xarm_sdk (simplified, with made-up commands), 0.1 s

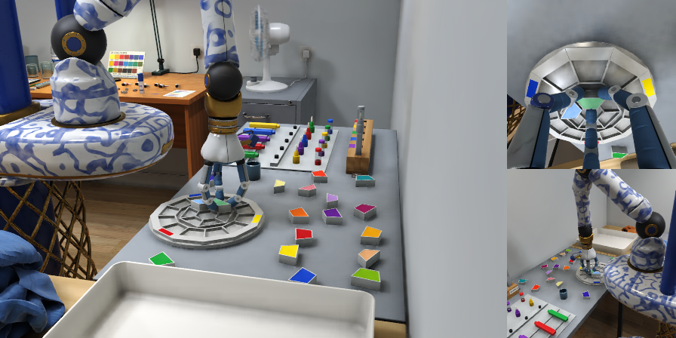R 378 -35 816, -3 -6 -100, 51 -86 4, 28, tips 0 -21 146, 17 9 146, -22 12 147. Base. Camera 695 -977 1253, -24 91 -35, 97 25 -1
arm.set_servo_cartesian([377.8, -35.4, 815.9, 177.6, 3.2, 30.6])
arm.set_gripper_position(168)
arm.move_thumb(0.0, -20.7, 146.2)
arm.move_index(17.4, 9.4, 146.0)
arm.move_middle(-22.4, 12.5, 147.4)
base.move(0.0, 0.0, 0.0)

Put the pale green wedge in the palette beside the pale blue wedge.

arm.set_servo_cartesian([377.9, -35.1, 813.7, 177.6, 3.0, 30.7])
arm.set_gripper_position(176)
arm.move_thumb(0.0, -22.2, 146.3)
arm.move_index(18.9, 9.4, 146.0)
arm.move_middle(-23.0, 13.5, 147.5)
